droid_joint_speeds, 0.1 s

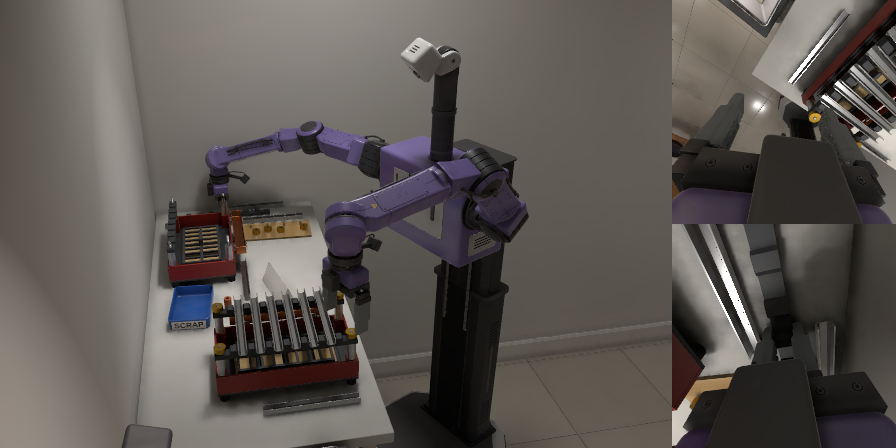R joints 110 88 50 53 -51 -89 15, 345 -755 897, 0 0 -100, -44 -90 0, 22. L joints 141 18 17 64 5 -97 36, 601 300 1162, 0 0 -100, 0 -100 0, 94. Torso joints 782. Base. Camera 1298 1228 1975, -52 -72 -46, -81 59 -1

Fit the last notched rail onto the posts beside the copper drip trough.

[0.54, 0.24, 0.53, 0.26, -0.26, -1.06, 0.59, 1.00, 0.02, 0.02, -0.01, 0.03, -0.01, 0.02, -0.01, 0.00, 0.001, 0.000, 0.000, 0.00]
